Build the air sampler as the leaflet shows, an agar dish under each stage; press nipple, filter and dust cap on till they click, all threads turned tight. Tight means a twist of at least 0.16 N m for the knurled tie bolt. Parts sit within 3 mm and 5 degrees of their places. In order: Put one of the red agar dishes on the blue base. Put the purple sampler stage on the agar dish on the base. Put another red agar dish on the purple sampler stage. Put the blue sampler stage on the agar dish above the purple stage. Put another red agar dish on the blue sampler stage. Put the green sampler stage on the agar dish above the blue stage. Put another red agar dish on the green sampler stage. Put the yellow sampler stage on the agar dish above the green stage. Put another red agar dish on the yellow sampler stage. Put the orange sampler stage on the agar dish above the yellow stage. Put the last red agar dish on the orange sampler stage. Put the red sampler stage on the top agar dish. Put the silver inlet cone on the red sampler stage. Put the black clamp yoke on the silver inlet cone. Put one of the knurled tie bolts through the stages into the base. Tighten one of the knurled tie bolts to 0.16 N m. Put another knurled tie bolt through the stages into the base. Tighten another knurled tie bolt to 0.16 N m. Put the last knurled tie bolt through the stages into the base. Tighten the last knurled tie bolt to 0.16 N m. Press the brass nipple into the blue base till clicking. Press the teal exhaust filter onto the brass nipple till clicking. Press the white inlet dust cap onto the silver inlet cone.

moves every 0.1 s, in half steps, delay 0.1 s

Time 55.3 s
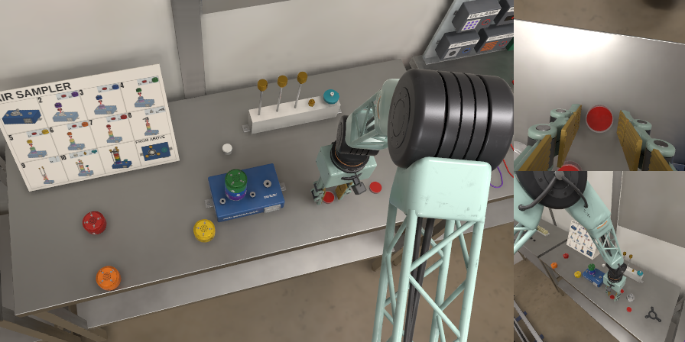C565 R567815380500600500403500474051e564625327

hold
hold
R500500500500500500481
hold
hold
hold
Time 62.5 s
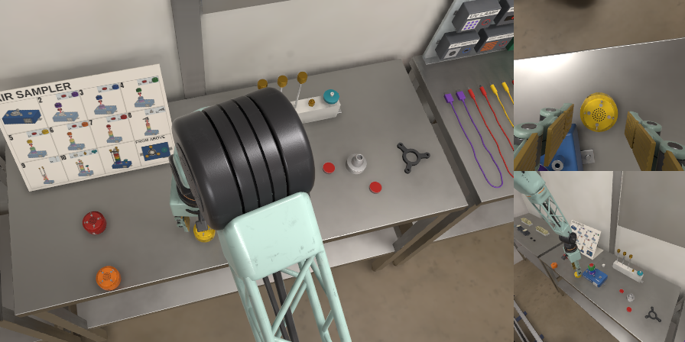C565 R481804353500600500400500501072e501614308

R500538500
R500532500
R500522500
R500510500
R500502500
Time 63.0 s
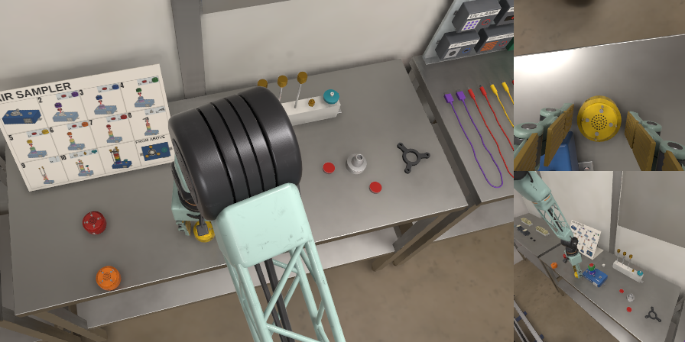C565 R481812353500600500400500501072e500619312

hold
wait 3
R500500500500500500478
hold
hold
hold
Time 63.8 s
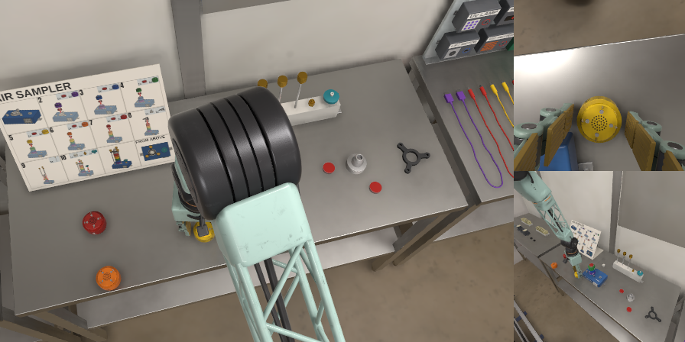C565 R481813353500600500400500501068e500619312

hold
hold
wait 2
R500484500500500500504
R500464500
R500432500
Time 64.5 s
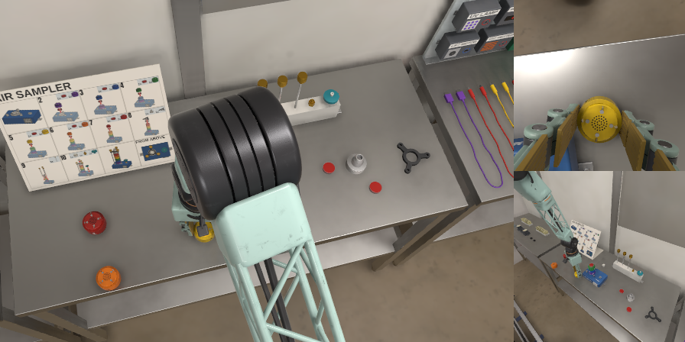C565 R481810353500600500400500501057e501616310

R500412500
R500396500
R502392502
R510394510498504498500
R518402521498512498500
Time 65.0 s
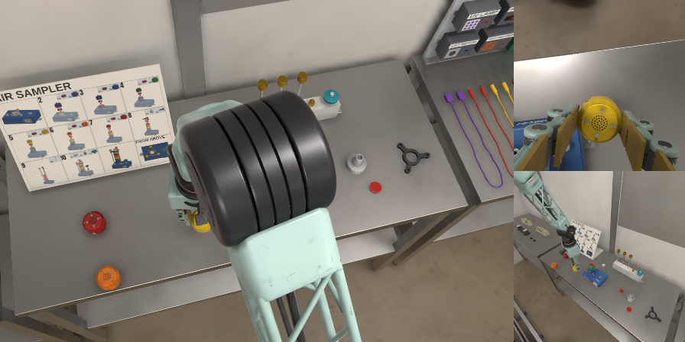C565 R482785354500600501400500501057e508598296

R532428541498522498500
R545458559498530500500
R558482575498536500500
R565494580500540500500
R560498575502538500500
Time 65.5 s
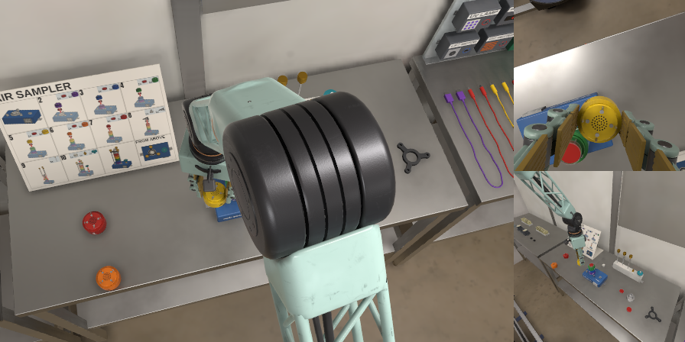C565 R493771368499600499404500526057e519596298

R550500562504532497500
R531508539504520497500
R515514518504510497500
R505510505
hold
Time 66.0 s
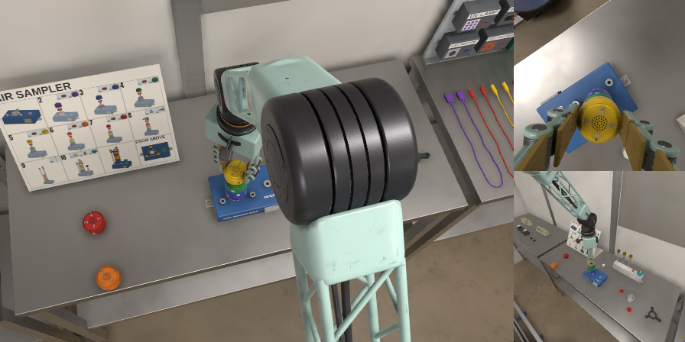C565 R502773379500600499411500546057e523600304

hold
R500514500
R500526502
R500532502
R500526500
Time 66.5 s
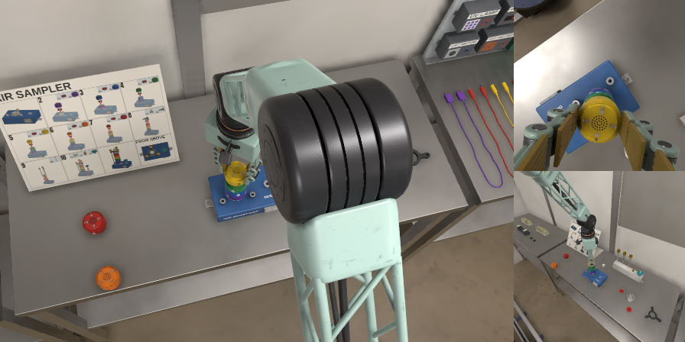C565 R502777379500600500411500545057e522603306

R500518500
R500512500
R500506500
hold
hold
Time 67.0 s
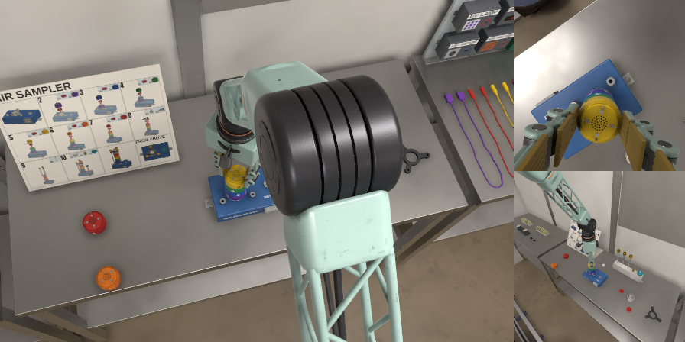C565 R502780379500600500411500545057e522604307

R500502500500500500512
hold
hold
hold
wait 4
R500484500
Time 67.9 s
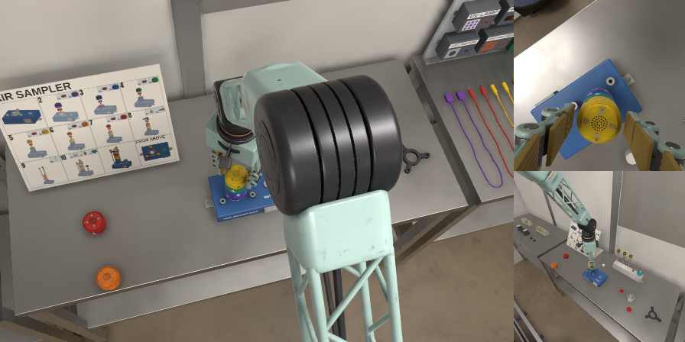C565 R502781379500600500411500545069e522604307

R500464500
R502434500
R504422501500500500483
R521438506498494500500
R544470517498486500500
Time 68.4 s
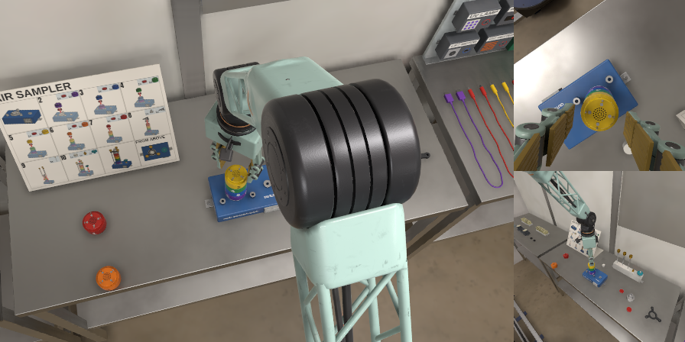C565 R502767379500600501411499545068e525596300

R568512527498478500500
R582540528500474500500
R591554531500472500500
R593554532500472498500
R593550532502472498500
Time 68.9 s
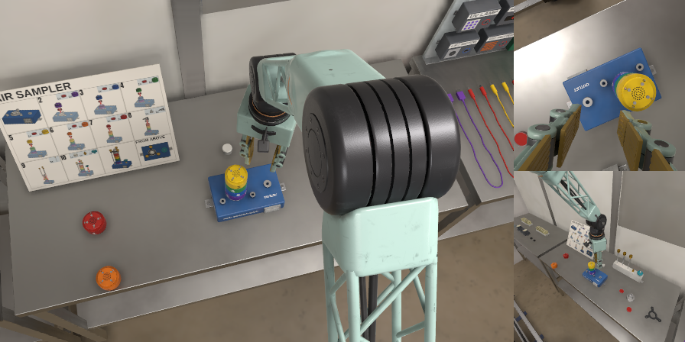C565 R522773387499600499403499524052e537603309

R593552532502472498500
R593554532502472498500
R593554532504472497500
R593552532504472497500
R591552533504474497500
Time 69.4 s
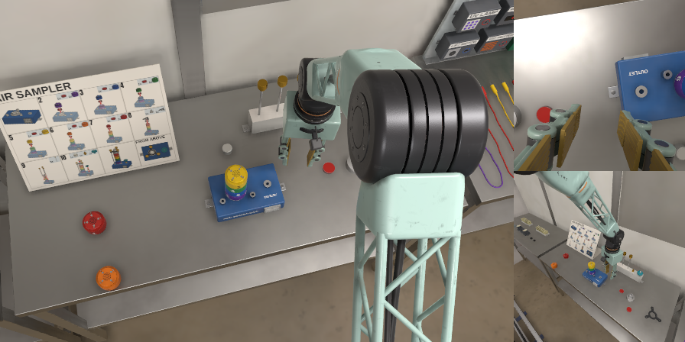C565 R547787395499600499400499498052e552614320

R591554533504474497500
R586558529504474497500
R567564523504478497500
R543572515502486498500
R519558507
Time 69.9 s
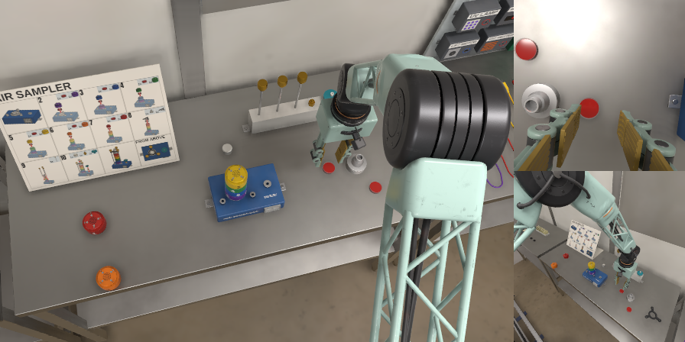C565 R568803403499600499403498476052e564629330

R507538503
R500516500
hold
hold
R498500500502500500500
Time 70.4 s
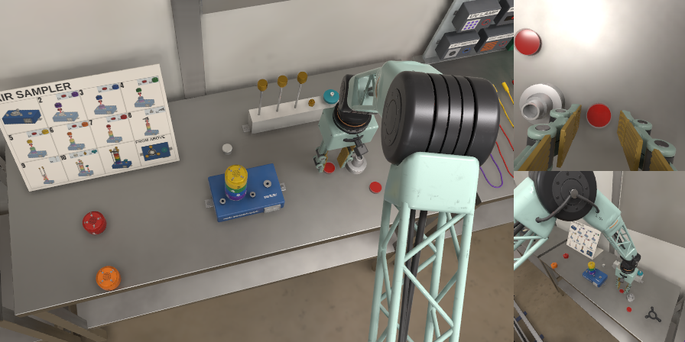C565 R569810403500600499403500475052e564632331

hold
hold
hold
hold
R502512500
R502522500
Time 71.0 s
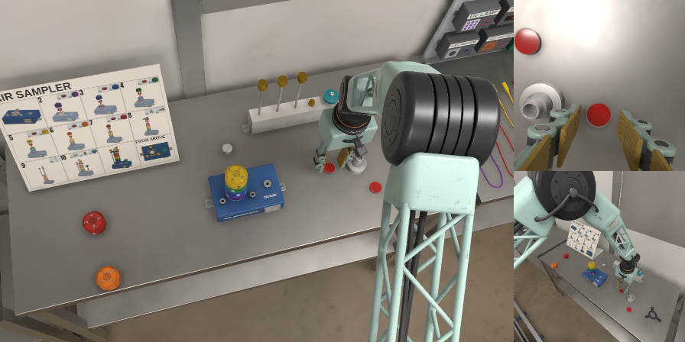C565 R569810403500600500403500475052e564632332

R502526502
R500520500
R500512500
hold
hold
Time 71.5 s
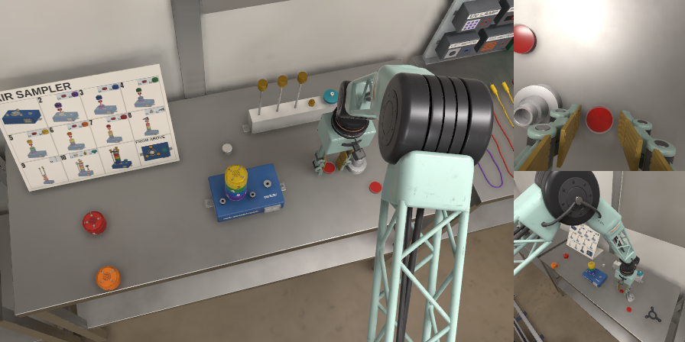C565 R569815403500600500403500475052e564636333

hold
R500500500500500500480
hold
hold
hold
hold
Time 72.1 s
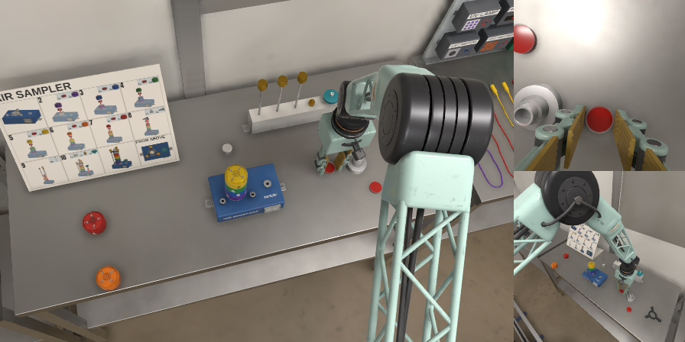C565 R569815403500600500403500475037e564635333

hold
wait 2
R500486500
R496468499
R481444493
R461432487
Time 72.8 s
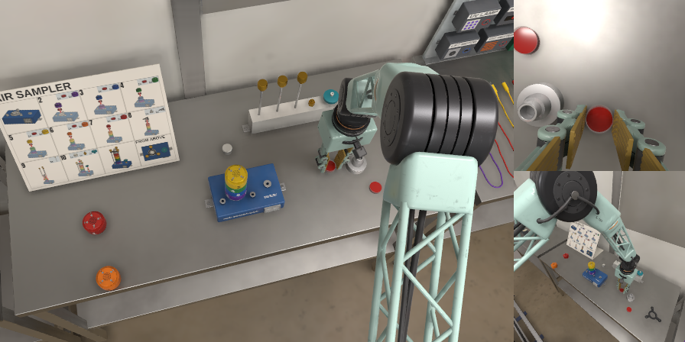C565 R568809403500600501403500475037e563630331

R437430479
R422438473
R416444470
R416444470
R416442470
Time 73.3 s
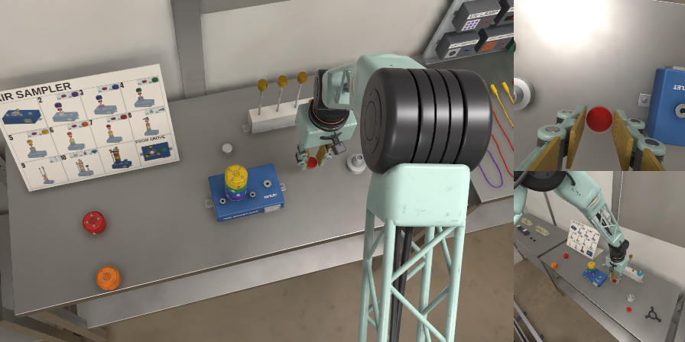C565 R548791396501600502403501475037e550615320

R416446470
R416444470
R416444472
R416444470
R416442472
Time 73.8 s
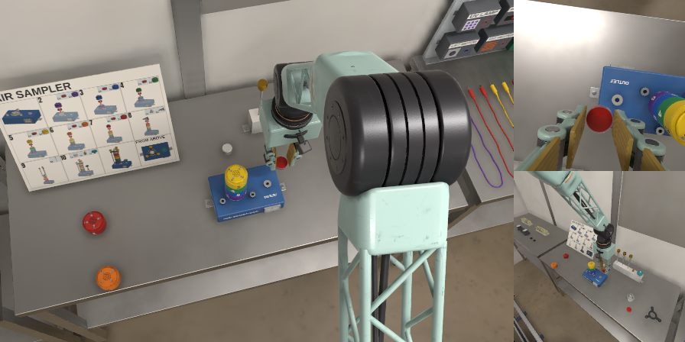C565 R526776388501600501403501475037e537603309

R416444472
R416446470
R422452473
R433466475
R453500486
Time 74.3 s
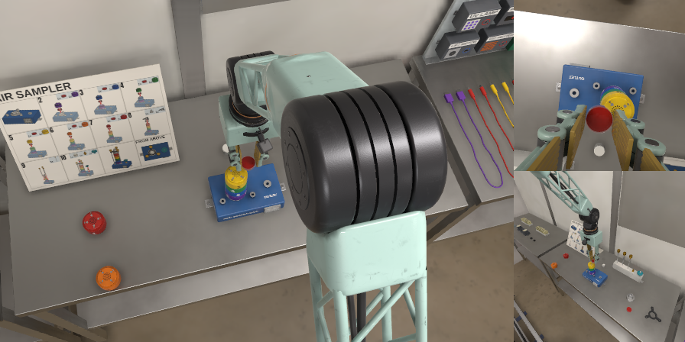C565 R505763380501600501403501475037e526595299

R474528492
R491540497
R498530498
R500516500
hold
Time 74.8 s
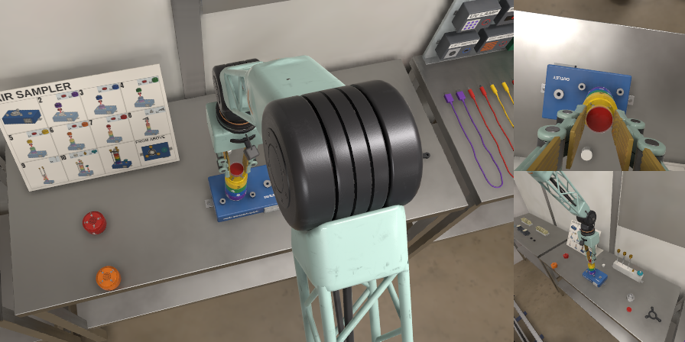C565 R502770379500600500403500475037e523599302

hold
hold
hold
hold
R500508500
R500516500
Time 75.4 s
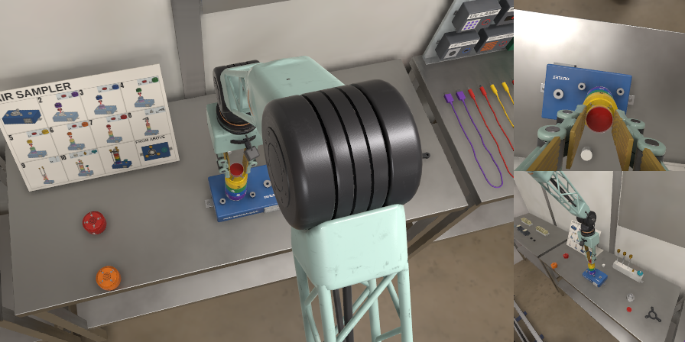C565 R502770379500600500403500475037e523599302

R500518500
R500512500
R500510500
R500510500
R500506500
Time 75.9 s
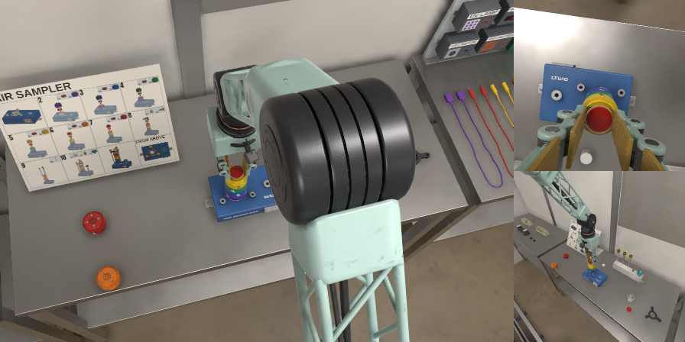C565 R502774379500600500403500475037e523601304

hold
hold
R500500500500500500511
hold
hold
hold
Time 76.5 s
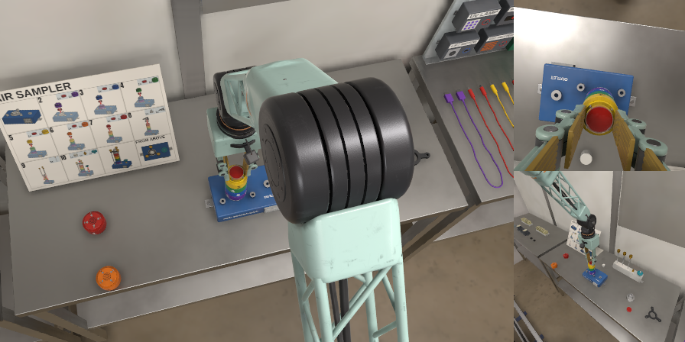C565 R502774379500600500403500475048e523601304

hold
hold
R500484500
R498464498500500500524
R493448493
R481448487
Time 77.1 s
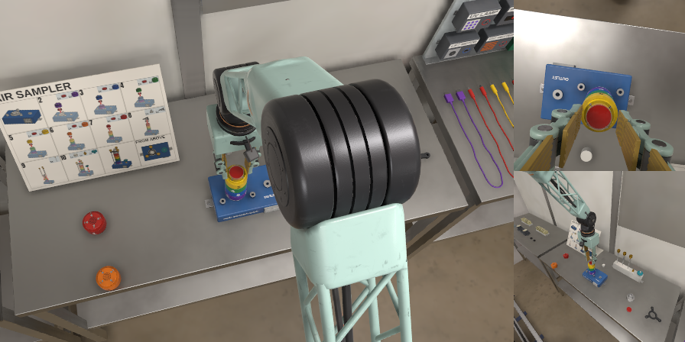C565 R501768379500600501403500475060e523597300

R456478469
R430510451
R414532440
R414536436
R414536436
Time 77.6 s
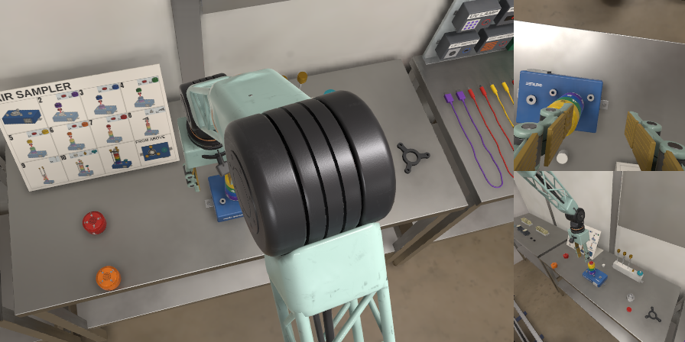C565 R484769366501600501403501475072e512595294

R414538438
R414538436
R414536436
R412538436
R414538436
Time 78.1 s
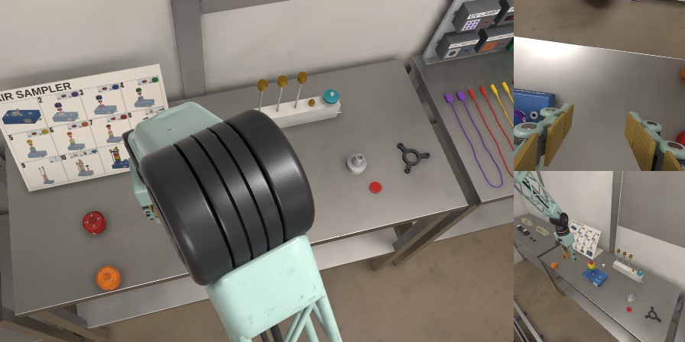C565 R461779349501600501403501475072e495599290

R414538436
R412536436
R412538436
R412538436
R414538436
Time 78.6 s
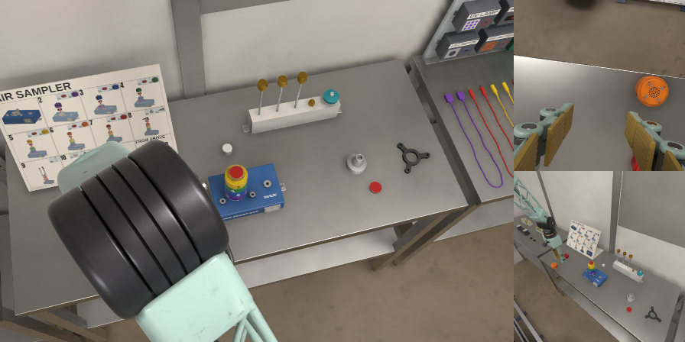C565 R437790332501600501403501475072e476605284

R416538438
R430542449
R449542464
R474540480
R491532494
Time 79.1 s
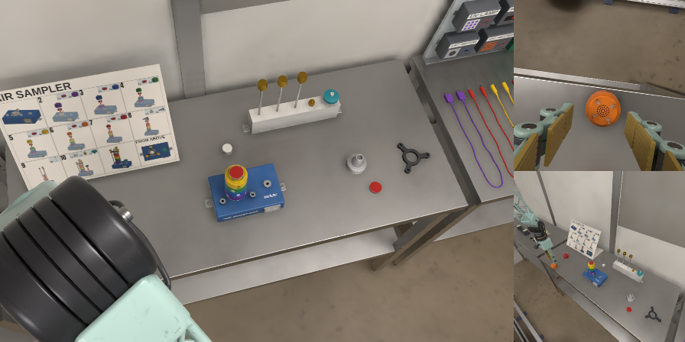C565 R421801320501600501403502475072e462613280

R500518500
hold
hold
hold
hold
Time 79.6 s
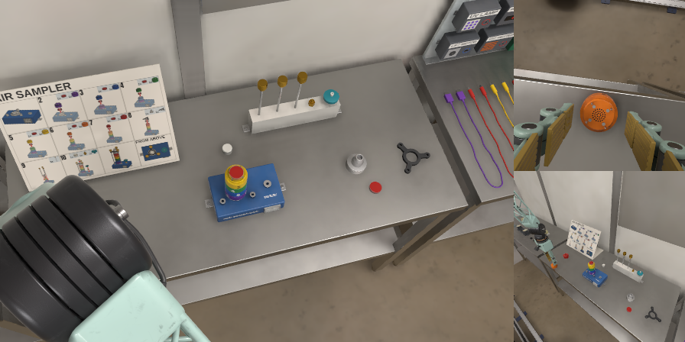C565 R421803320500600500403500475072e462614281

hold
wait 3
R500512502
R500524502
R500536502
R500538500
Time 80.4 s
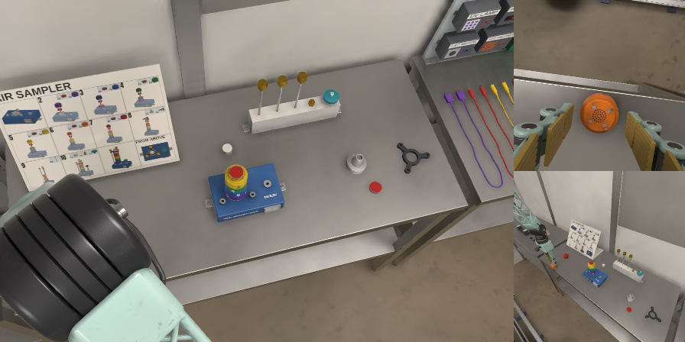C565 R421806320500600500403500475072e460617283

R500532500
R500522500
hold
R500504500
hold
